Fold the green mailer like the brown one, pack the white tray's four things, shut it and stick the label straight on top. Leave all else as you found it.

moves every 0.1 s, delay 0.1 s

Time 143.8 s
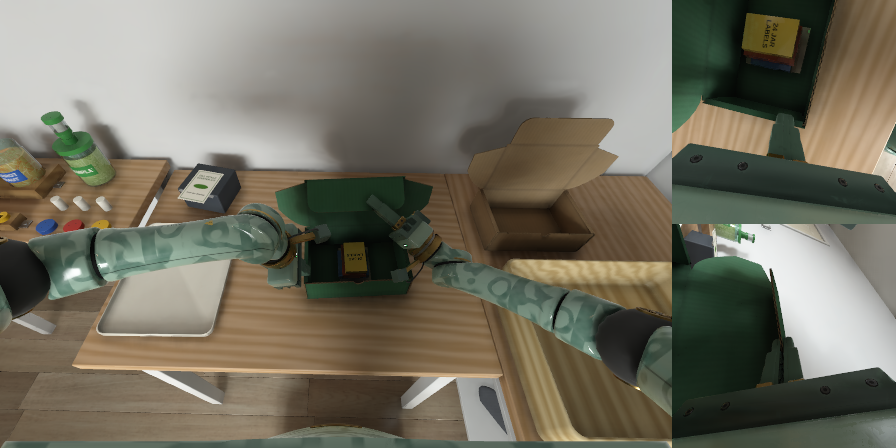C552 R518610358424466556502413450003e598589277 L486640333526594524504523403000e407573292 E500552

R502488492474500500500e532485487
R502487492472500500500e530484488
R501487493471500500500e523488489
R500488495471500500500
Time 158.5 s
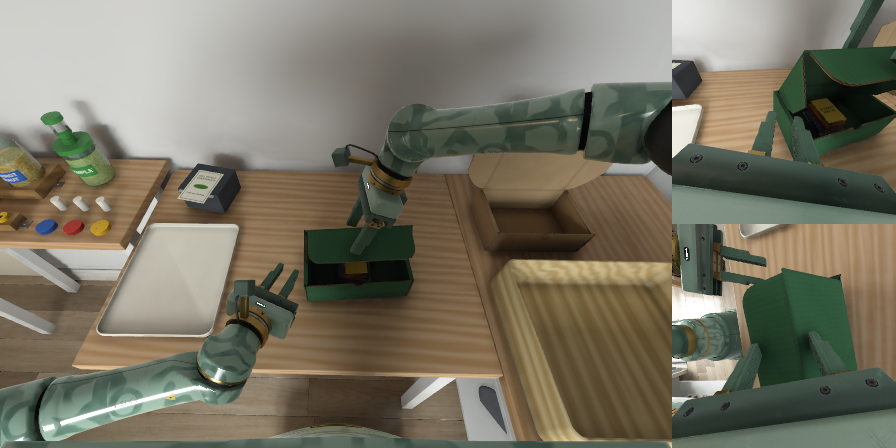C552 R510614335463591481493517598064e586535309 L478629328528532591593516466022e398597249 E500552

Le515516466
Le518515466
L501498500e521514466
L500499501500503502540e513508478
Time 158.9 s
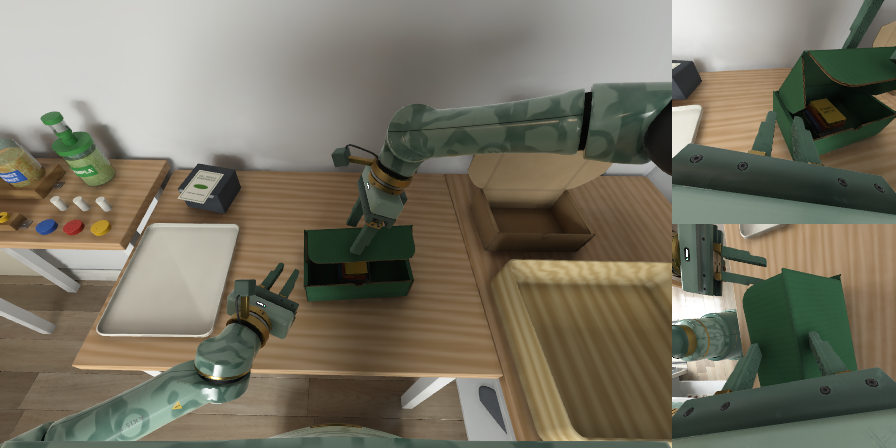C552 R510614335463591481493517598064e586535309 L478629328528532590593516466022e405604234 E500552

L497499503495512507540e483490512
L494500505490520512540
L495501506488523515522
L496502507488524517500
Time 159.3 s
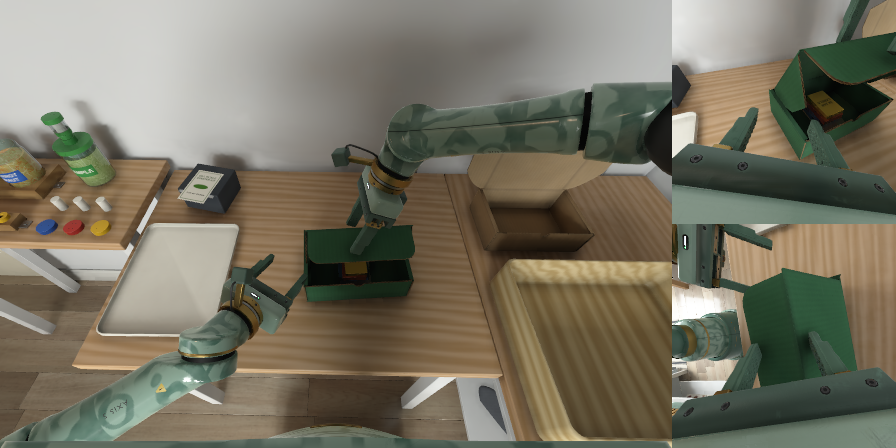C552 R510614335463591481493517598064e586535309 L477629330541544580581522446079e394594247 E500552

L497502508489524517500
L497502509488524517500
L497503509488524517500
L498503510488524517500
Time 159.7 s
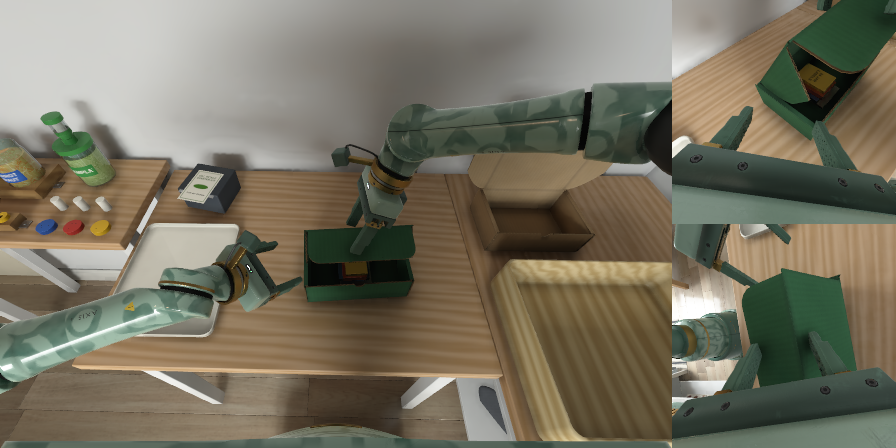C552 R510614335463591481493517598064e586535309 L476630334551567554551527418080e387576270 E500552

L499503510488524517500
L501504510487522515500
L506509513485517511500
L511513514483512507500
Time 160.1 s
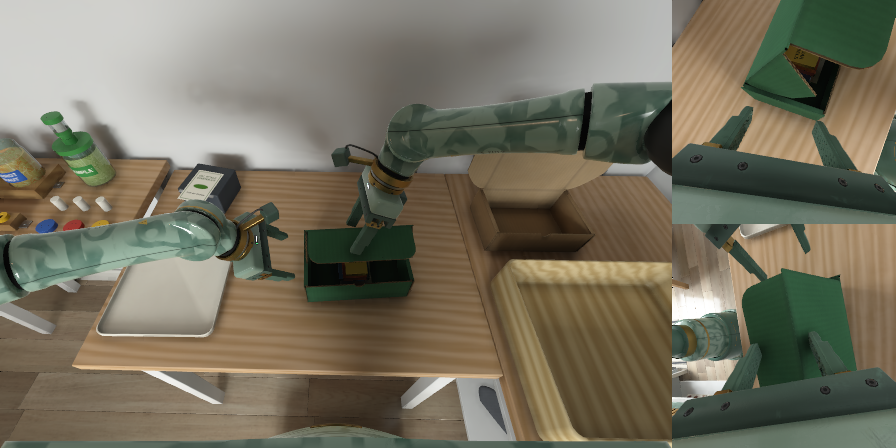C552 R510614335463591481493517598064e586535308 L477632338547585523515518403080e395565288 E500552

L514512511486506503500
L511508506490502501500
L505504502495500500500
hold
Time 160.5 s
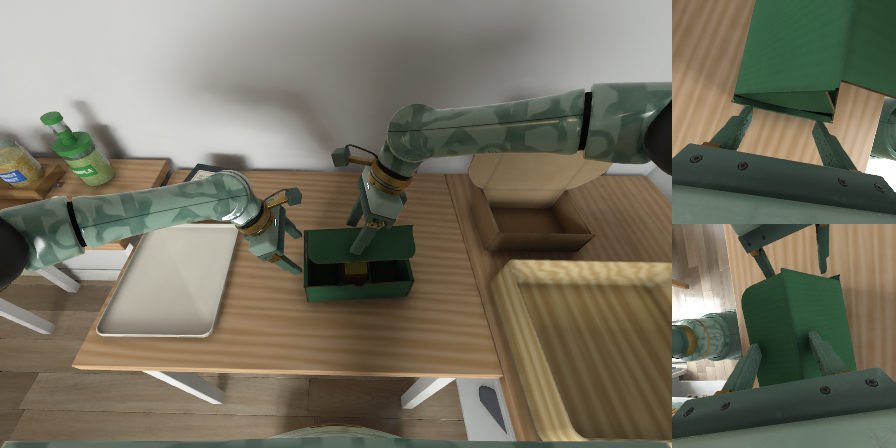C552 R510614335463591481493517598064e586535308 L482636342545589503507500400080e406565295 E500552

hold
L502503498
L504506497501500500500
L504508497
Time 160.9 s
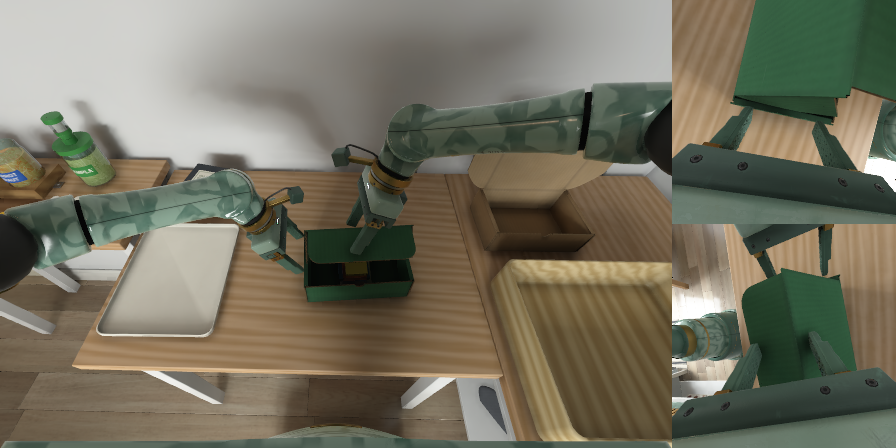C552 R510614335463591481493517598064e586535308 L483638342545589503507500400080e406566295 E500552

L502509498
L501508499
L500507500
L500505500
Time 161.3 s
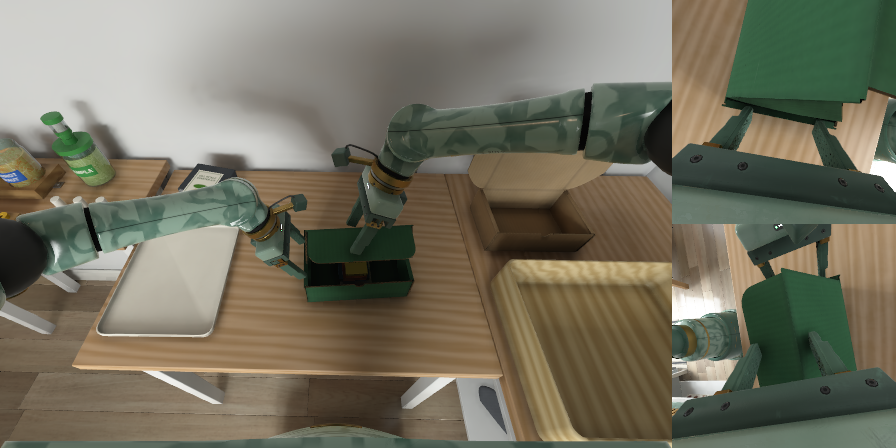C552 R510614335463591481493517598065e586535309 L484641341546589503507500400080e407568295 E500552

hold
hold
R501504499503501500500 L500507500
R502507497506501500497 L500509500
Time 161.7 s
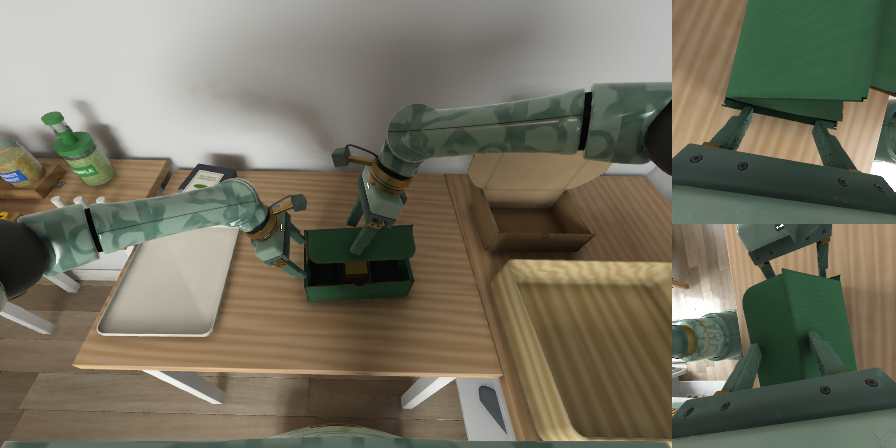C552 R510614335463591482493517598064e587535309 L484641342546589503507500400080e407568295 E500552

R502508498508501500500e506495498
R501509501510500500496e503493499
R500511503512500500500e502493499
R500513503513500501494
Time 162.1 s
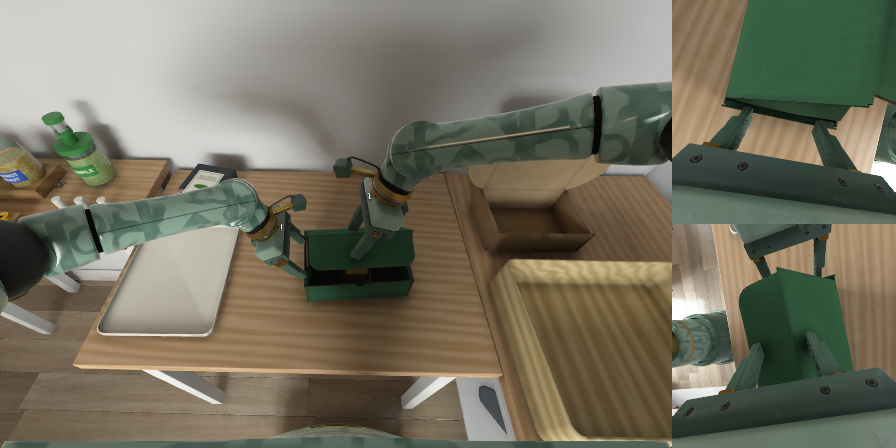C552 R510617335463593496494502600058e588533308 L484641342547588503507500400080e407568295 E500552

R500515502515500501500
R501516502516500501494e503504499
R500516501516500501500e506512498
R500517500515500501494e508520497
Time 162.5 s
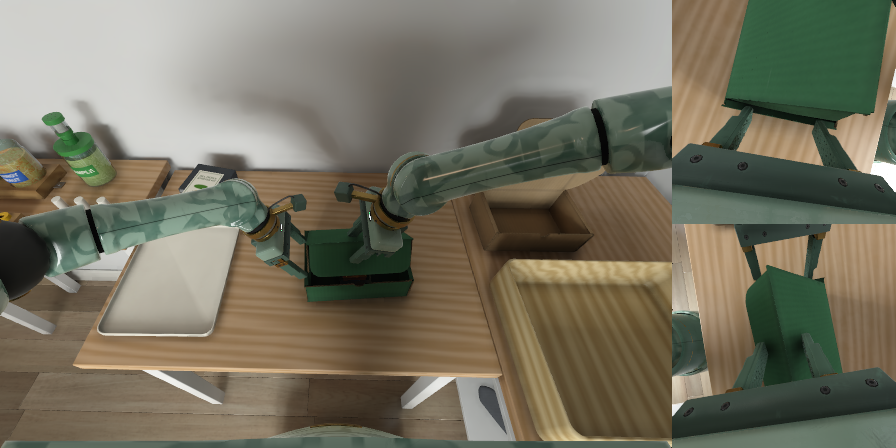C552 R511623335462591516494480598047e590535308 L484641342547588503507500400080e407569295 E500552

R500519499515500501500e509529495
R500520498514500500497
R501519497512501500500
R501517495508501501500
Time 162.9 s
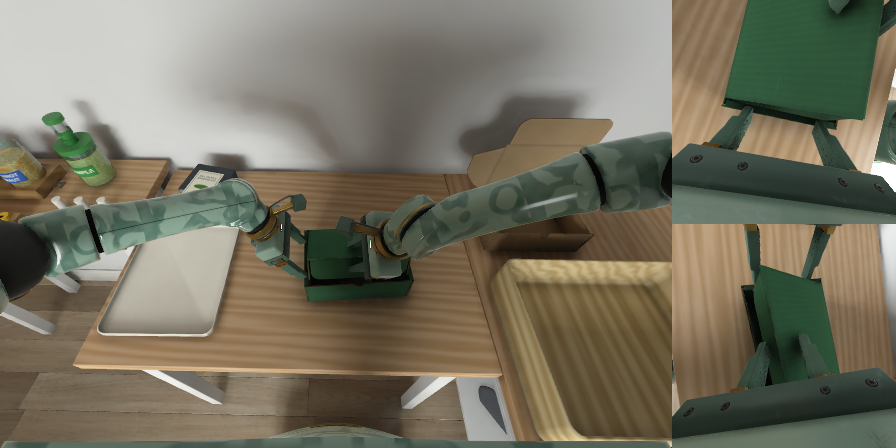C552 R510631334461585535494459591040e594548305 L484641342547588503507500400080e407568295 E500552

R501511492495500500500
R501504488482500499518
R501503490480500498500
R500505493484500499503e486483508
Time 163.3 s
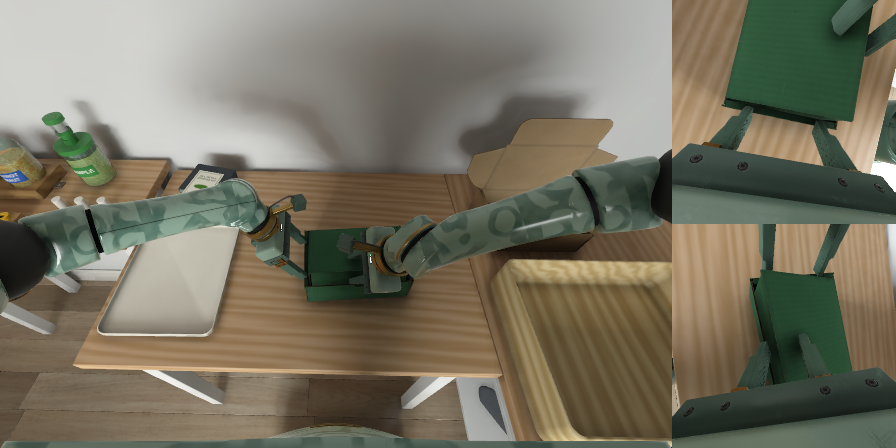C552 R511634329461588525494470595058e591544307 L484641342547588503507500400080e407568295 E500552

R501509495488500499500e491496504
R501513496491500499497e495507501
R501513497e497510500
R500512498
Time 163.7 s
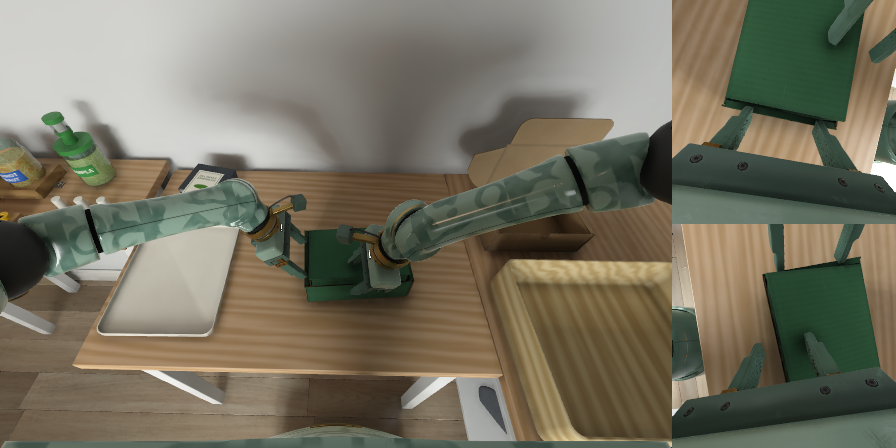C552 R511638327462592511494485599054e588544308 L484641342547588503507500400080e407568295 E500552

R500510499
R500507500
R500506500499500500500
R500505501499500500497
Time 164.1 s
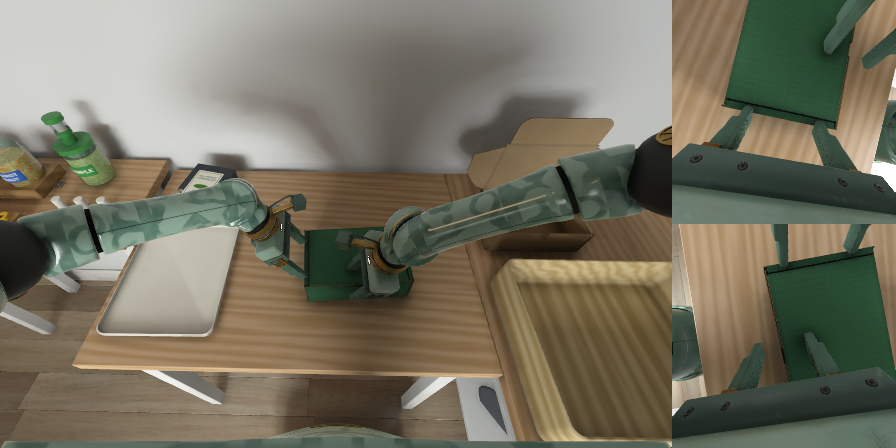C552 R511641326462592511494485599054e588547307 L484641342547588503507500400080e407568295 E500552

R500503501499500500497
hold
hold
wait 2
R501495500 L499503500
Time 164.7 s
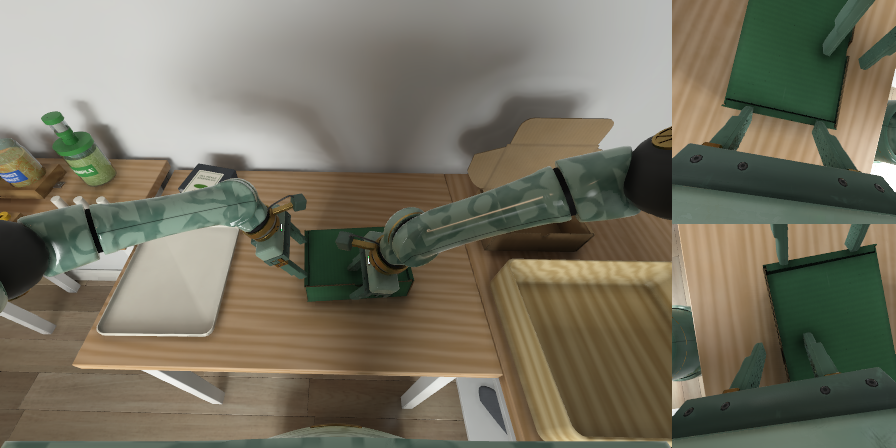C552 R511642326462592511494486599052e588547308 L484641342547588503507500400080e407568295 E500552

R503488500499501500460 L498495500501500502496
R508480503498506500460 L494482499504500501500
R515477503496513501460 L488472497508501500496
R521482505494521501487 L480474494517501499500
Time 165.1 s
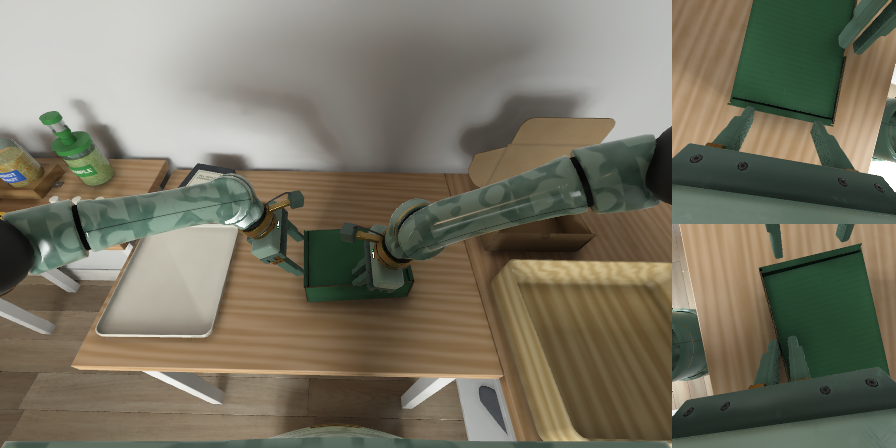C552 R515634326462592512504489599000e592541306 L481634341546589509506506400073e402564293 E500552

R524489508493526501500 L476481492526502498496
R525492509492528502500 L475483491530502497500
R525493508491529502500 L477483491529502497496
R526493508491529501500e515492492 L483486492522502497500
